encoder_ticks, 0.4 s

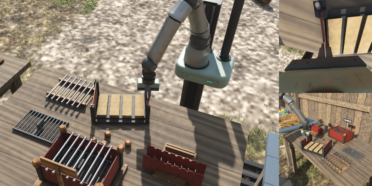R joints 11 27 -14 122 13 31 -57, 430 -163 93, 1 1 -100, 38 -93 0, 3. Torso joints 582. Base. Camera 1513 185 1189, -69 -25 -68, -37 93 3
2176,2358,1891,3441,2200,2405,1399,3,582,0,0,2048

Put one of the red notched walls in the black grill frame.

2174,2363,1889,3437,2197,2409,1402,20,582,0,0,2048
